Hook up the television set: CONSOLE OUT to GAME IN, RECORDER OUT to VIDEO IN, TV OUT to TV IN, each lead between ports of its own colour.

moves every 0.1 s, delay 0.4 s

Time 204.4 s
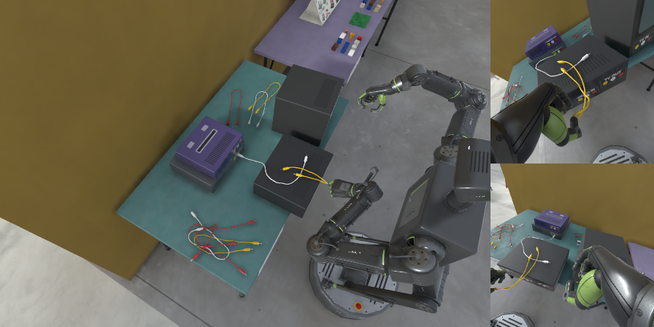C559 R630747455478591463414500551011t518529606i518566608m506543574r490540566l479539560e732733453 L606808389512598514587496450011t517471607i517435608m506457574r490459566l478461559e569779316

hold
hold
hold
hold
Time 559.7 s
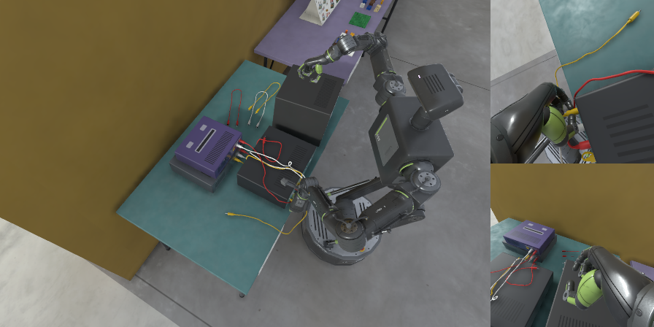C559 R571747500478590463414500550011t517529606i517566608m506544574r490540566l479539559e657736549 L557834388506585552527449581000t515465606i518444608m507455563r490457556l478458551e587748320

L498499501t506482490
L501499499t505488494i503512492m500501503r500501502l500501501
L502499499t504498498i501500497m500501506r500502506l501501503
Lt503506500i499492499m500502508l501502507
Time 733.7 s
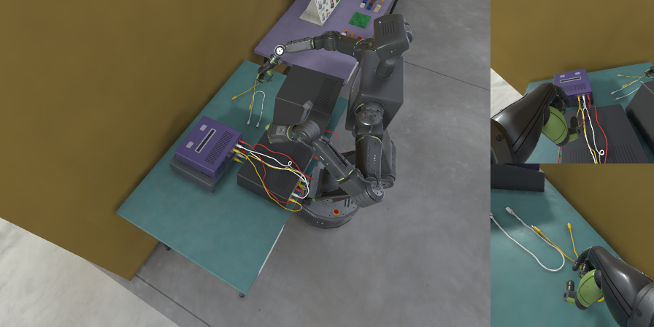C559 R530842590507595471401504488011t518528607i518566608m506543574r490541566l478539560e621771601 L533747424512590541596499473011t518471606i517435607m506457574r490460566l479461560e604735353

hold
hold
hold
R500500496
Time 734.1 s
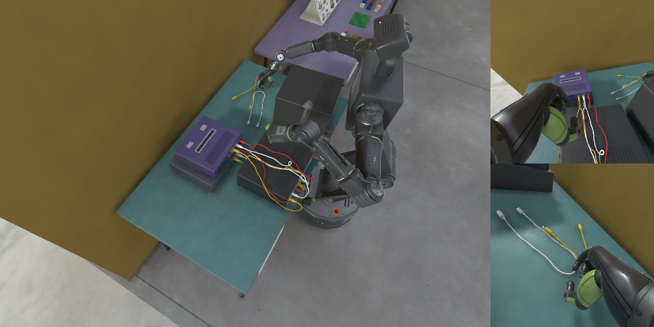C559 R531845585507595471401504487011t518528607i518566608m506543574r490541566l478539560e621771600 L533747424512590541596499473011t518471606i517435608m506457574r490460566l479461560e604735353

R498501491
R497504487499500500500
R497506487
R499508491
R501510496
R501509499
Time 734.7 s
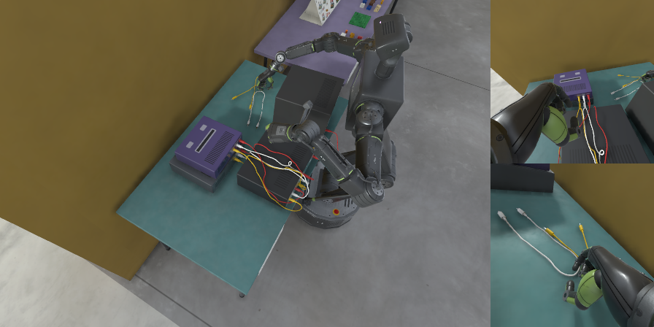C559 R530845582507595470401504487011t518528607i518566608m506543574r490541566l478539560e620772599 L533747425512591541596499473011t518471606i517435607m506457574r490460566l479461560e604735353

R501507500
R501505501
R501503500
R501502500
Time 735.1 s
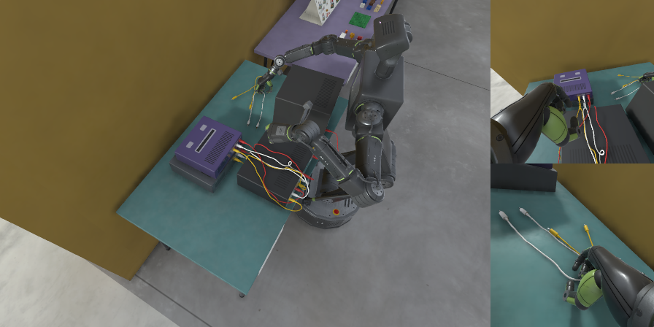C559 R529850579508595470401504487011t518528607i518566608m506543574r490541566l478539560e618775597 L533747424512590541596499473011t518471606i517435607m506457574r490460566l479461560e604735353

hold
Ri499501501
hold
Rt500505500i500496501
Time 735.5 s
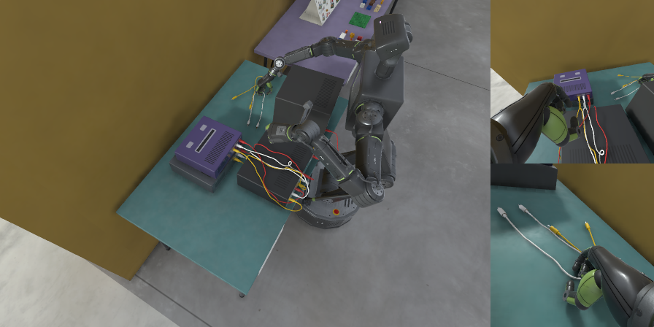C559 R529852579507595470401503487011t518528607i518565607m506543574r490541566l478539560e618776596 L533747424512590541596499473011t518471606i517435608m506457574r490460566l479461560e604735353

hold
Ri500496501
Rt500502500i501495501
Rt500502500
Ri501495500
Rt500503500i500495500
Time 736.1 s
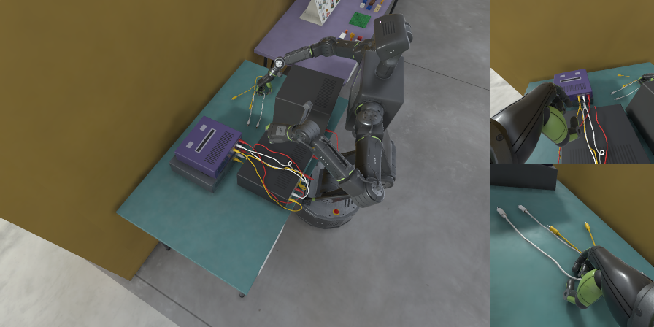C559 R529852579507595470401503487006t518532607i518562607m506543574r490541566l478539560e618776596 L533747424512590541596499473011t518471606i517435607m506457574r490460566l479461560e604735353

Rt500503500i500495500
Rt500503500i500496500
Rt500503500
Ri501496499
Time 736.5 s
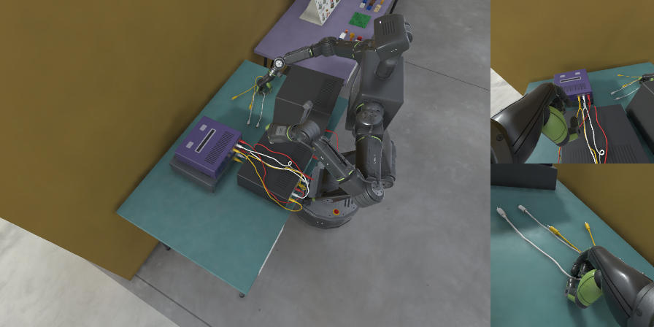C559 R529852579507595470401503487000t518535607i519556608m506543574r490541566l478539560e618776596 L533747424512590541596499473011t518471606i517435607m506457574r490460566l479461560e604735353

Rt500504500
Rt499502500i500498500
Rt500507496i501494496m500500498r500500499l501500499
Rt501514491i502488491m500500497r500500497l501500497
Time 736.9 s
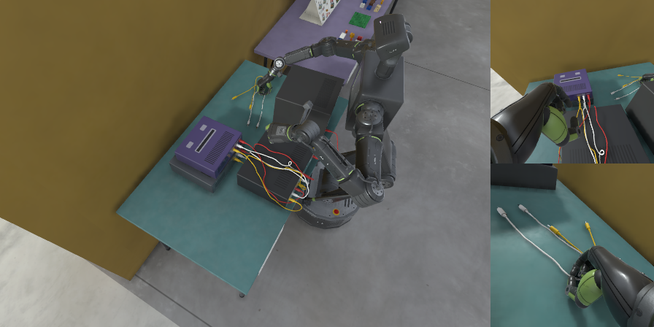C559 R529852579507595470401503487000t518538606i519552607m507543574r490541566l478539560e618776596 L533747424512590541596499473011t518471606i517435607m506457574r490460566l479461560e604735353

Rt502519487i504483487m500500497
Rm500500497r500500497l501500497
Rm500500497r500500497l501500498
Rm500500497l500500498
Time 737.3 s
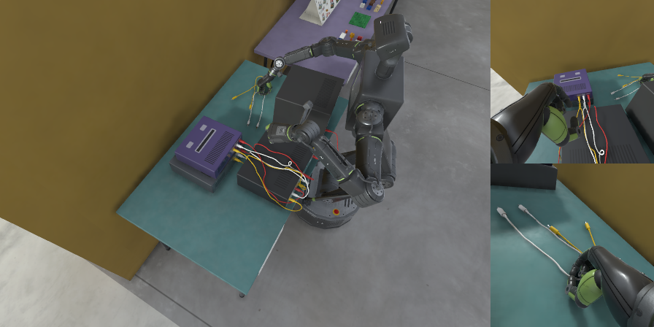C559 R529852579507595470401503487000t518538607i520551608m506544573r490541565l479539558e618776596 L533747424512590541596499473011t518471606i517435607m506457574r490460566l479461560e604735353

Rm500500497r500500497l500500498
Rm500500497l500500498
R502502500m500500497r500501497l500501498
Rm500500497l500501498
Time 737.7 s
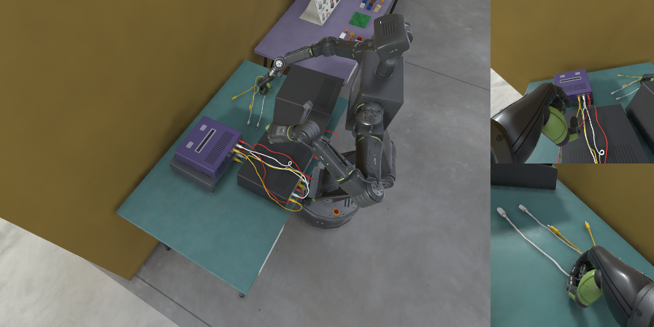C559 R529852579507595470401503487000t518538606i519551608m507544569r490541561l479539555e618776596 L533747424512590541596499473011t518471606i517435608m506457574r490460566l479461560e604735353

Rm500500497r500501498
R502501500m500501498r500501498l500501499
R501495499l500501499
R501486498m500501499r499501499
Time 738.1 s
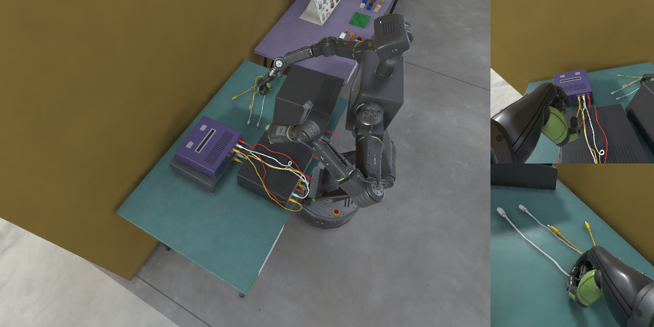C559 R529852579507595470401503487000t518538606i519551608m507544565r490541558l479540552e618776596 L533747424512590541596499473011t518471606i517435608m506457574r490460566l479461560e604735353

R500477497500501502500t502517489i504485489r499501499
R499471495501501502500t501513492i502488492l500501499
R499464493501500503500t501510495i502491495r500501499
R497457490501500504500i502491494e504477513
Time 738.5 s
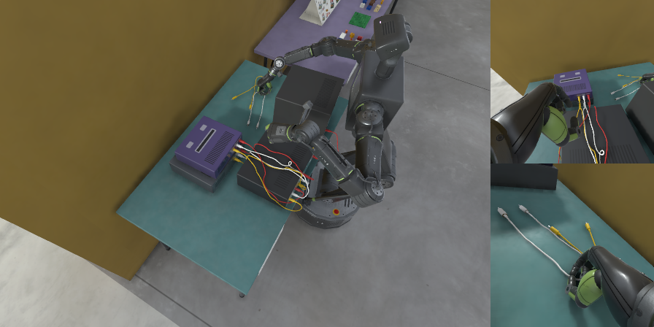C559 R529849578507595470401504487000t518538607i519551608m507545563r490542556l478541551e619774598 L533748425512590541596499473011t518471606i517435608m506457574r490460566l479461560e604735353

R495456487502500504500
R494457484502500504500t501512493i502489493
R493458482502499505500t502514491i503488491
R491458480503499506500t501510494i502491494
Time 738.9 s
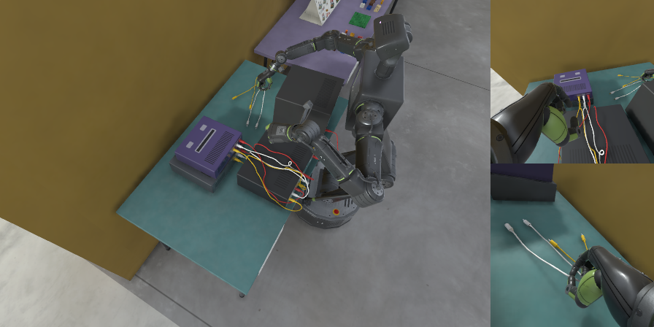C559 R528834575502596471401499488000t518538607i519551608m507545562r490543555l478542550e622766603 L533747424512590541596499473011t518471606i517435607m506457574r490460566l479461560e604735353

R489459478503499506500
R489462477502499506500
R488462476502499507500e488488497
R488463475503499507500
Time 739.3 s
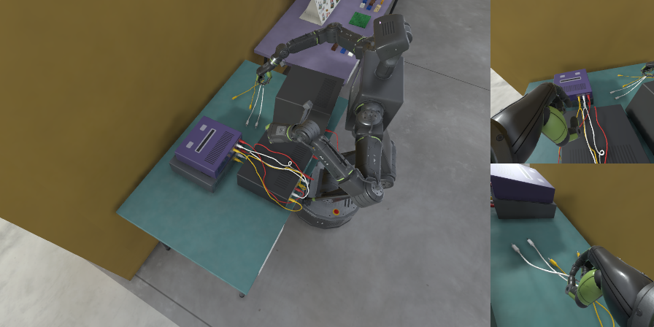C559 R524816567495597476401492487000t518538607i519551608m507545562r490543555l478542550e621759605 L533747424512590541596499473011t518471606i517435607m506457574r490460566l479461560e604735353

R487463475503499507500l501499501
R486463475503499507500
R485462477504498507500
R484462480505498507500
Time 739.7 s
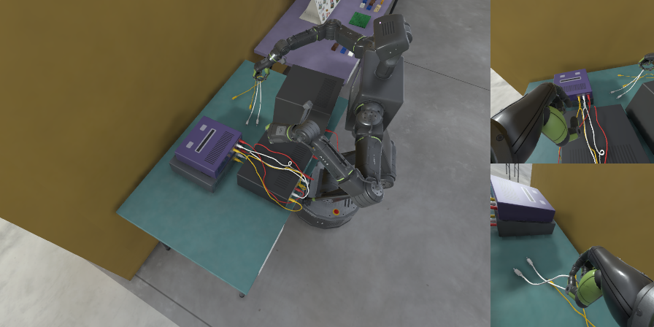C559 R518799557486597480403483485000t518538607i519551608m507545562r490543555l478542550e616754604 L533747424512590541596499473011t518471606i517435607m506457574r490460566l479461560e604735353

R482461483505499508500
R480461487505499508500e483484489
R479461490505498508500e483483488
R479461492505498508500e483482487
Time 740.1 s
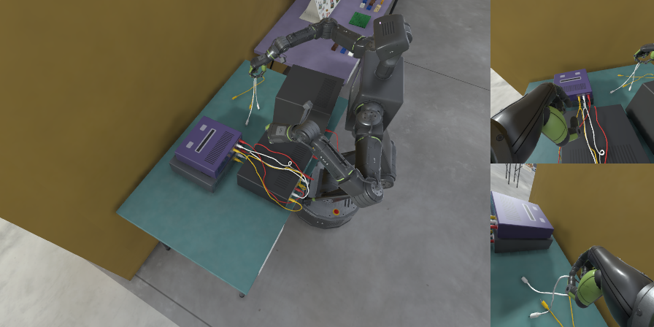C559 R511785548478596484405475482000t518538607i519551608m507545562r490543555l478542551e611751601 L533747424512590541596499473011t518471606i517435607m506457574r490460566l479461560e604735353

R478461495506499509500
R477461498506499509500
R476461500506498509500
R475462502506498509500t501511493i502490493
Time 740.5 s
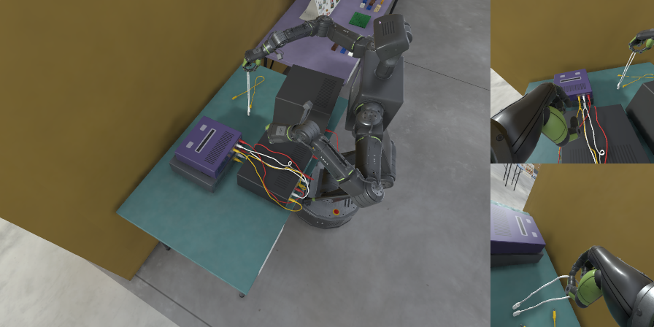C559 R501768542467594491409466477000t518538607i519551608m507545562r490543555l478542551e602744596 L533747424512590541596499473011t518471606i517435607m506457574r490460566l479461560e604735353

R476465503505499508500t501513492i503488492
R479468504505500507500t501515491i503487490
R483474505504500507500t502517489i504485489
R488480505503499506500t502518488i504484487
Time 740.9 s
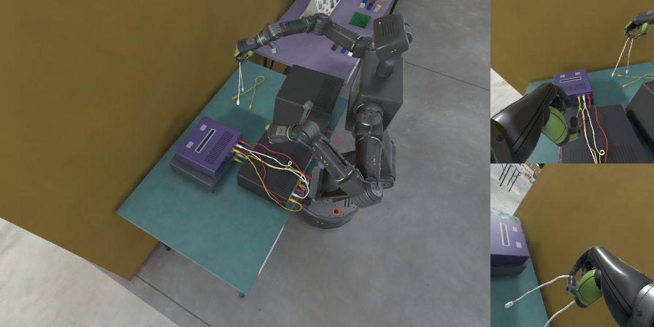C559 R488750542454589500415456471000t518538607i519551608m507545562r490543555l478542551e594736588 L533747424512590541596499473011t518471606i517435607m506457574r490460566l479461560e604736353

R494489504t502520486i504482485
R499495501t502516490i504486489
Rt501512493i502490493m500500499l500501499
Rt501510494i502491494
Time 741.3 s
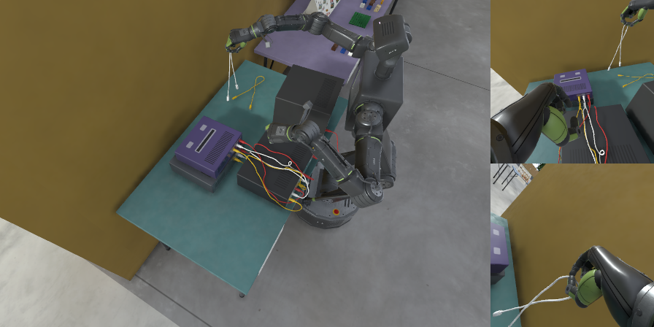C559 R480739544447585505419451468000t518538607i519551608m507545562r490543555l478542551e591732584 L533747424512590541596499473011t518471606i517435608m506457574r490460566l479461560e604736353

hold
Rm500500501
R502500502l500499501
hold
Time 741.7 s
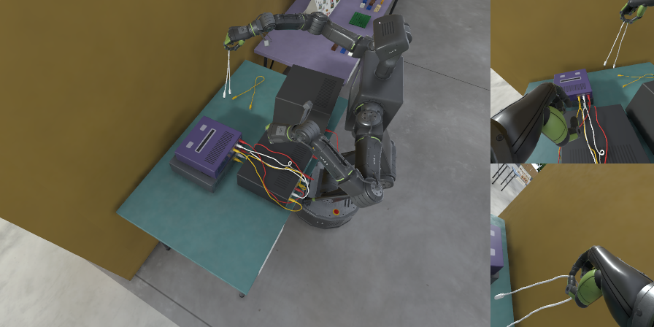C559 R479737544446584505420450467000t518538607i519551609m507545562r490543555l478542550e590731583 L533747424512590541596499473011t518471606i517435608m506457574r490460566l479461560e604736353

hold
R502499501
Rl501500500
hold
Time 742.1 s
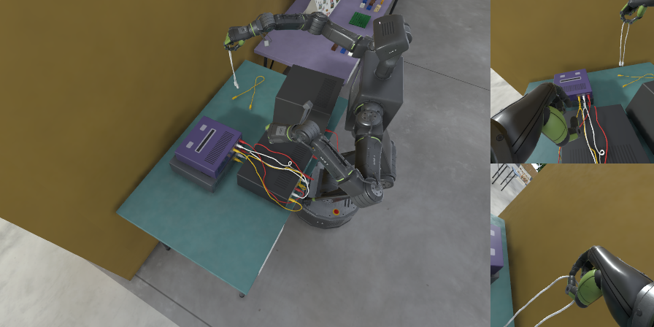C559 R479738544446584505420450467000t518538607i519551609m507545563r490543555l478542551e590731583 L533747424512590541596499473011t518471606i517435607m506457574r490460566l479461560e604736353

hold
hold
hold
hold
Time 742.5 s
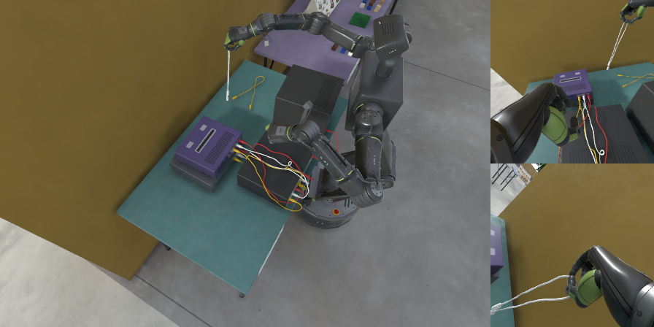C559 R479738544446584505420450467000t518538607i519551609m507545563r490543555l478542551e590731583 L533747424512590541596499473011t518471606i517435607m506457574r490460566l479461560e604735353

hold
hold
hold
hold
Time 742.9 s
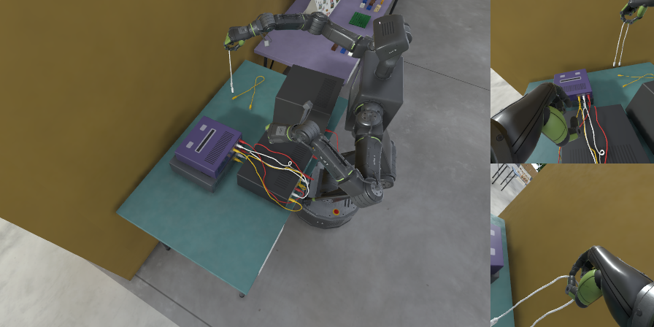C559 R479738544446584505420450467000t518538607i519551609m507545563r490543555l478542551e590731583 L533747424512590541596499473011t518471606i517435607m506457574r490460566l479461560e604735353

hold
hold
hold
hold
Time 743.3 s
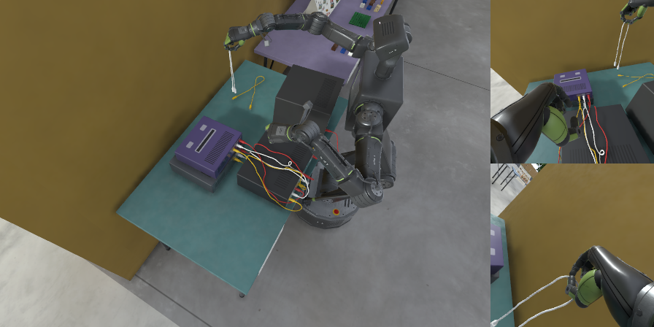C559 R479738544446584505420450467000t518538607i519551609m507545563r490543555l478542551e590731583 L533747424512590541596499473011t518471606i517435607m506457574r490460566l479461560e604735353

hold
hold
hold
hold
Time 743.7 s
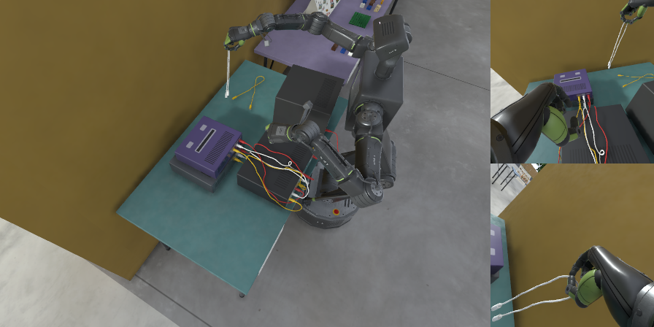C559 R479738544446584505420450467000t518538607i519551609m507545563r490543555l478542551e590731583 L533747424512590541596499473011t518471606i517435607m506457574r490460566l479461560e604735353

hold
hold
hold
B499502499
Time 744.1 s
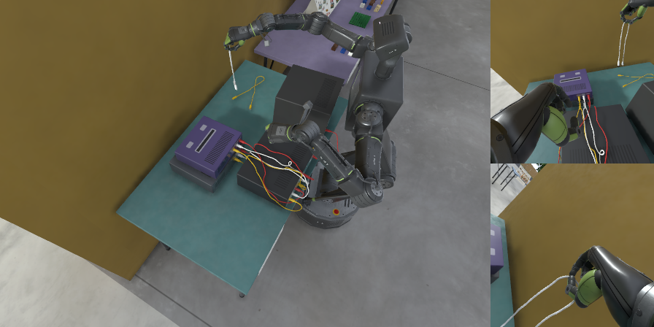C559 R479738544446584505420450467000t518538607i519551609m507545563r490543555l478542551e590731583 L533747424512590541596499473011t518471606i517435607m506457574r490460566l479461560e604735353

B498506496
B497511492
B496516488
B494521485
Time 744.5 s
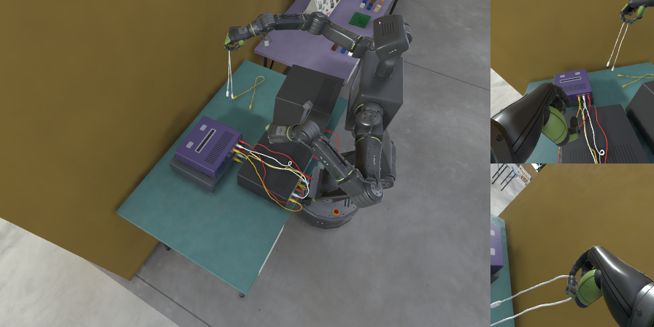C559 R479738544446584505420450467000t518538607i519551609m507545563r490543555l478542551e590731583 L533747424512591541596499473011t518471606i517435608m506457574r490460566l479461560e604735353

B492526482
R502498499 B491530478
B491534475
B490538472
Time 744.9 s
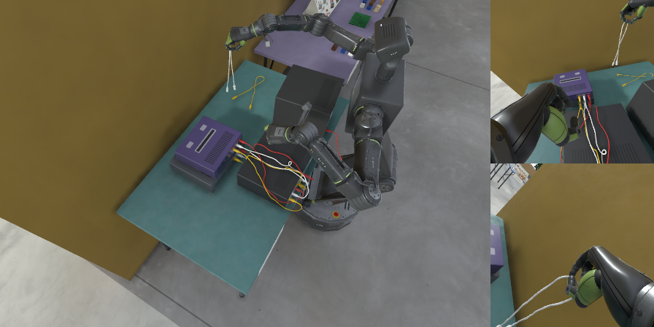C559 R481738543446584507419450470000t518538607i519551609m507545563r490543555l478542551e593731578 L531747422513591540595499470011t518471606i517435607m506457574r490460566l479461560e600735347

B488542470
B487545467
B487548465
B486552463
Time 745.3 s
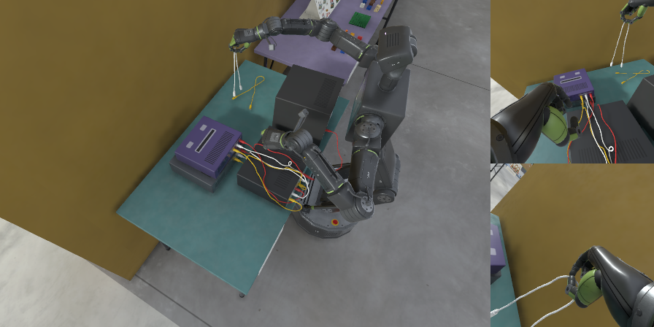C559 R486737541446584510417450475000t518538607i519551609m507545563r490543555l478542551e599731570 L528747416516591539593500463011t518471606i517435607m506457574r490460566l479461560e593735339

B486555461
B485557458
B484559457
B484560457
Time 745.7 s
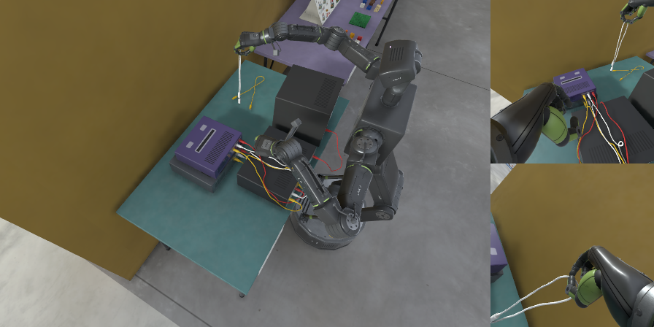C559 R494738535448584516415450485000t518538607i519551609m507545563r490543555l478542551e610731549 L520747406521591537588499453011t518471606i517435607m506457574r490460566l479461560e574735321

B484563455
B484563455
B484563454
B483563454
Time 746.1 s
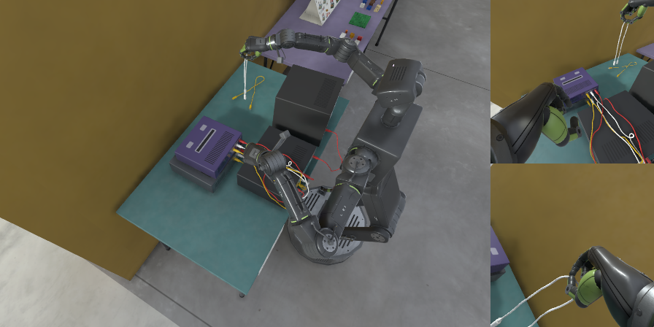C559 R500738529450584522414450495000t518538607i519551609m507545563r490543555l478542551e616731532 L512747398525591535582499443011t518471606i517435607m506457574r490460566l479461560e559736309

B483563454
B484563455
B484563454
B484562455
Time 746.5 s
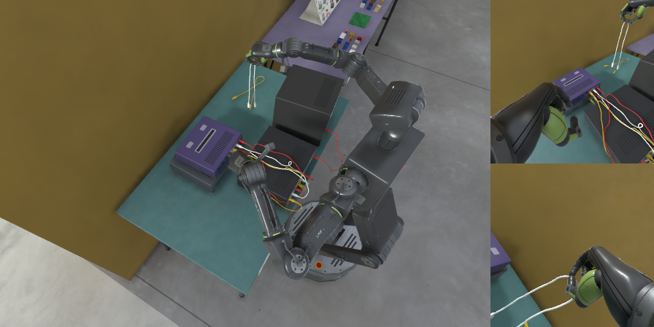C559 R507738520454584529414450507000t518538607i519551609m507545563r490543555l478542551e622731507 L500747389529590531573499432011t518471606i517435607m506457574r490460566l479461560e534736295

B484559458
B485557459
B486555460
B486553461
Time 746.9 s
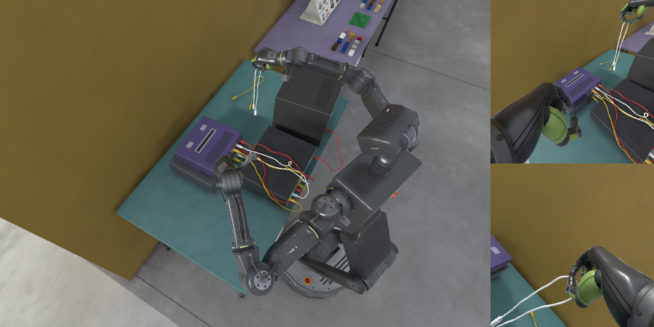C559 R513738510459584536416450520000t518538607i519551609m507545563r490543555l478542551e625731476 L486747381534590526562499421011t518471606i517435608m506457574r490460566l479461560e502736282

B486549464
B487546467
B489542470
B489539471
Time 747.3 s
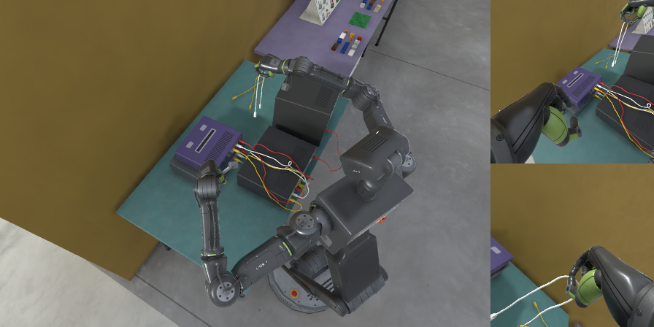C559 R517738501464584541419450531000t518538607i519551609m507545563r490543555l478542551e624731453 L474747377537590522552499414011t518471606i517435607m506457574r490460566l479461560e477736276

B490535474
B491531478
B493527481
B494522484
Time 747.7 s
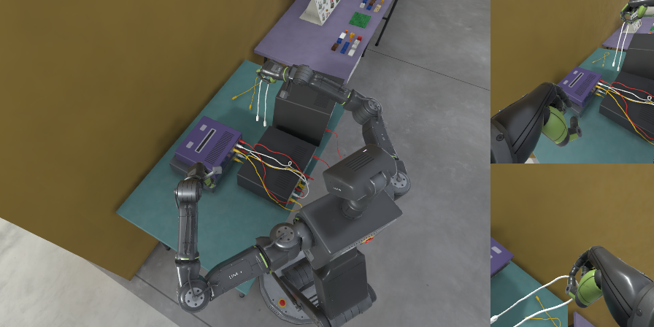C559 R519738493468584544422450538000t518538607i519551609m507545563r490543555l478542551e621731436 L464747374539590518543499410011t518471606i517435607m506457574r490460566l479461560e458736274

B495517487
B496512491
B498507495
B499503498
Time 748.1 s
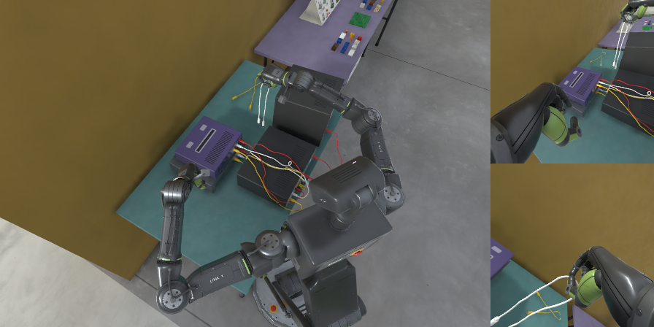C559 R520737489470584546425450543000t518538607i519551609m507545563r490543555l478542551e619731427 L459747373540590516538499408011t518471606i517435607m506457574r490460566l479461560e448736273

hold
hold
hold
hold
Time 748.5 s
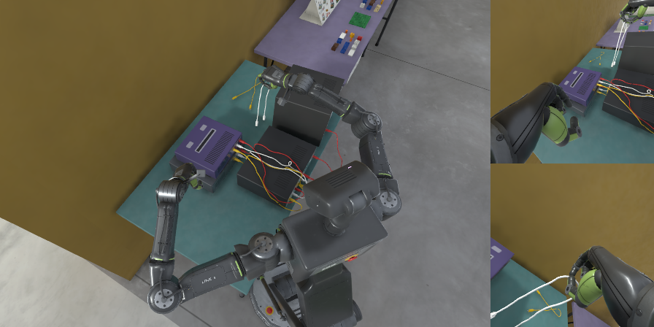C559 R520738487471584547426450544000t518538607i519551609m507545563r490543555l478542551e618731422 L456747373540590515536499407011t518471606i517435607m506457574r490460566l479461560e442736273

hold
hold
hold
hold
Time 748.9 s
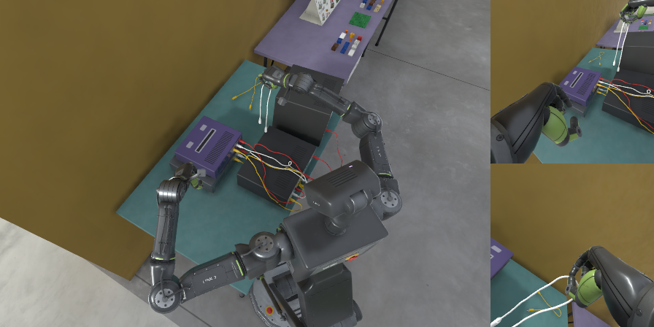C559 R521738488471584546426450545000t518538607i519551609m507545563r490543555l478542551e618731422 L457747373540591515536499407011t518471606i517435607m506457574r490460566l479461560e442736273

hold
hold
R502499499
hold
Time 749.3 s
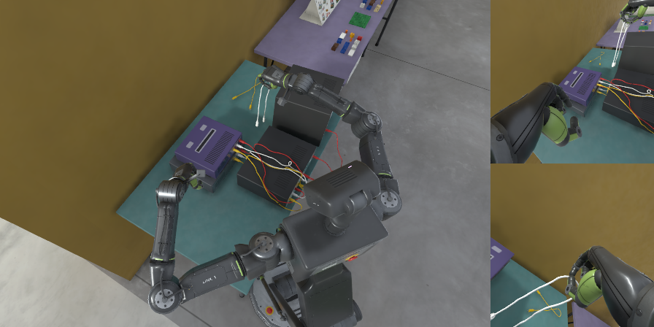C559 R520738487471584547426450544000t518538607i519551609m507545563r490543555l478542551e618731422 L456747373540590515536499407011t518471606i517435608m506457574r490460566l479461560e442735273

hold
hold
hold
hold
